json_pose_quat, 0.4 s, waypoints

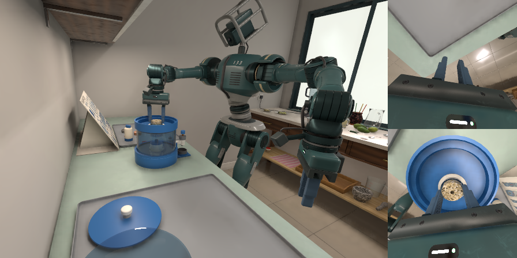R 545 -11 197, -1 1 -100, 79 -61 -1, 46. L 482 614 152, 0 0 -100, -82 -57 0, 25. Base. Camera 920 743 407, -59 -75 -28, -79 60 6
{"right": {"position": [0.545, -0.011, 0.197], "rotation": [0.006, -0.897, -0.442, 0.002], "gripper": 0.046}, "left": {"position": [0.482, 0.614, 0.152], "rotation": [0.001, -0.885, 0.466, -0.001], "gripper": 0.025}, "base": [0.000, 0.000, 0.000]}

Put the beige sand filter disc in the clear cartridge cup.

{"right": {"gripper": 0.061}}
